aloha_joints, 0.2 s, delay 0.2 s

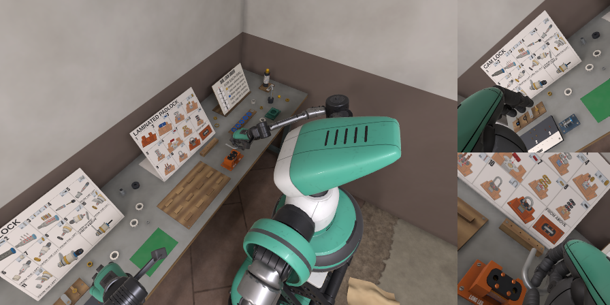R joints 79 78 -89 128 37 -57 66, 473 -254 110, 9 -1 -100, 100 0 9, 0, tips 18 37 106, 19 55 108, 7 45 63, -10 43 56, -22 42 51. L joints -1 67 63 114 81 -111 3, 328 500 380, 0 0 -100, -100 0 0, 96, tips 15 12 123, 21 -106 124, 4 -106 125, -13 -107 122, -28 -104 102. Torso joints 252. Base. Camera 7 488 1127, 37 -52 -77, -82 -57 0
[-0.020, 1.169, 1.106, 1.985, 1.414, -1.936, 0.053, 1.00, 0.015, 0.012, 0.123, 0.021, -0.106, 0.124, 0.004, -0.106, 0.125, -0.013, -0.107, 0.122, -0.028, -0.104, 0.102, 1.374, 1.365, -1.562, 2.234, 0.653, -0.987, 1.157, 0.00, 0.018, 0.037, 0.106, 0.019, 0.055, 0.108, 0.007, 0.045, 0.063, -0.010, 0.043, 0.056, -0.022, 0.042, 0.051, 0.252, 0.000, 0.000, 0.000]

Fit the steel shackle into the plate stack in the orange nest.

[-0.020, 1.174, 1.103, 1.991, 1.416, -1.936, 0.061, 1.00, 0.015, 0.012, 0.123, 0.021, -0.106, 0.124, 0.004, -0.106, 0.125, -0.013, -0.107, 0.122, -0.028, -0.104, 0.102, 1.373, 1.369, -1.562, 2.231, 0.656, -0.978, 1.153, 0.00, 0.019, 0.044, 0.103, 0.021, 0.046, 0.101, 0.007, 0.044, 0.063, -0.010, 0.043, 0.055, -0.021, 0.042, 0.051, 0.252, -0.006, 0.025, 0.000]
